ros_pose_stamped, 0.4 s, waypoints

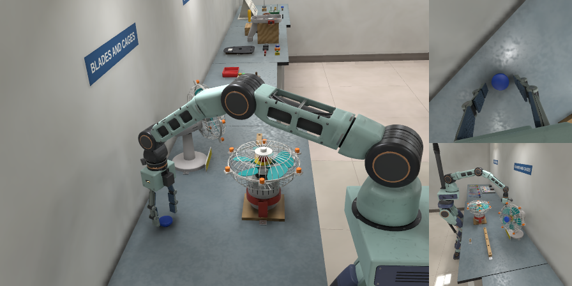R 632 -264 44, 0 0 -100, -51 -86 0, 72. Base. Camera 312 810 863, 11 -88 -46, -99 -10 -6
pose: {position: {x: 0.6322, y: -0.2637, z: 0.0444}, orientation: {x: 0.965, y: -0.264, z: 0.001, w: 0.002}}
gripper: {position: 0.0718}
base: {forward: 0.0000, left: 0.0000, turn_left: 0.000}

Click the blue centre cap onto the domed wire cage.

pose: {position: {x: 0.6322, y: -0.2630, z: 0.0306}, orientation: {x: 0.965, y: -0.264, z: 0.002, w: 0.003}}
gripper: {position: 0.0317}
base: {forward: 0.0000, left: -0.0001, turn_left: 0.000}
